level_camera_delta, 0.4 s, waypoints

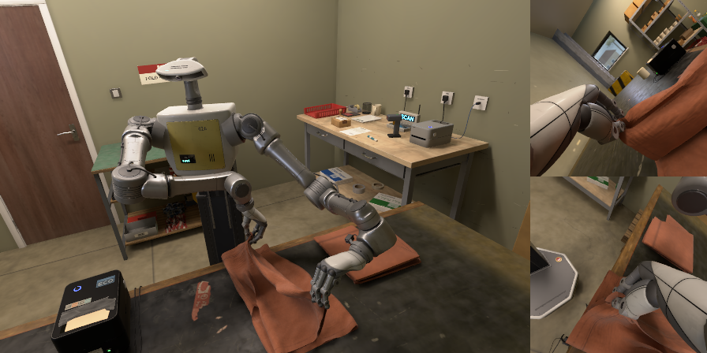R -115 675 911, -39 91 -11, 88 41 26, 0, tips 19 53 132, 27 63 138, 8 59 137, -12 52 132. L 100 624 560, -39 83 -39, 78 52 33, 0, tips 19 -53 130, 27 -64 137, 5 -58 135, -11 -54 131. Base. Camera 768, -3 42 91, 100 8 0

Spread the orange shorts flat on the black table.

R523526509499498502500t504533479i492468485m498486491r500500500 L535550512497501505500t503470481i494530486m500512494r500500500 B500500500
